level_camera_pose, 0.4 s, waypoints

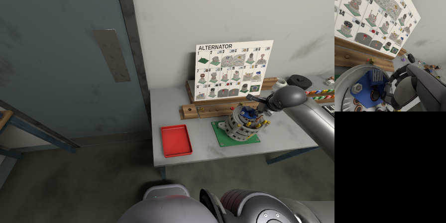R 404 450 318, -3 100 -5, 61 6 79, 3, tips 15 27 90, 15 49 92, 5 36 55, -9 34 49. Base. Head -6 54. Camera 615, 0 81 58, 100 0 0
R601613330497600495561506579003t500500500i500500500m500500500r500500500 B500500500 E500500

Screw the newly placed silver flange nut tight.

R601613330499600495533506594006t499497500i500503500m500500501r500500501
